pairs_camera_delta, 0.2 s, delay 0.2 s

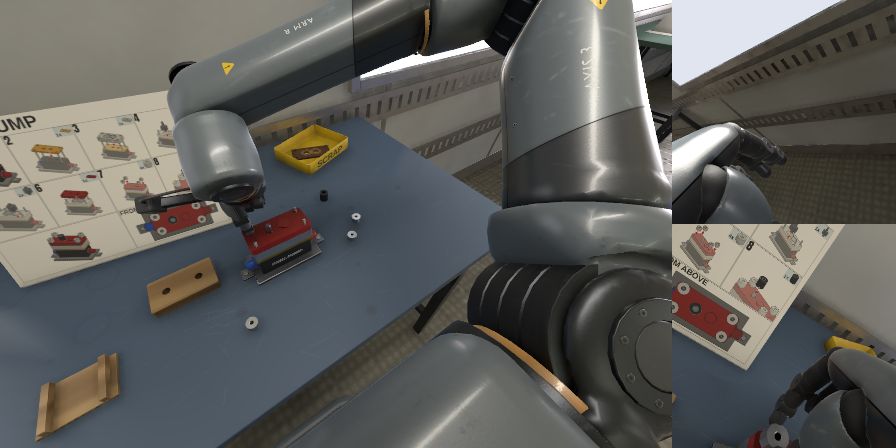R -165 -3 466, -1 68 73, -29 -70 65, 6, tips 15 30 123, 25 60 124, 6 45 63, -14 43 57. L -620 295 103, -1 67 74, 97 17 -14, 96, tips 17 13 122, 29 -106 123, 6 -107 125, -18 -107 121. Base. Camera 1285, 0 -67 -74

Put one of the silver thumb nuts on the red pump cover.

R: position x=+1 y=+3 z=-2 rotation rx=+0.2 ry=+36.4 rz=+39.5 grip=-6 thumb thumb_x=+8 thumb_y=+24 thumb_z=-9 index index_x=-2 index_y=-22 index_z=-11 middle middle_x=+0 middle_y=+0 middle_z=+0 ring ring_x=+0 ring_y=+0 ring_z=+0 | L: position x=+0 y=+0 z=+0 | base forward=+0 left=+0 turn_left=+0.0
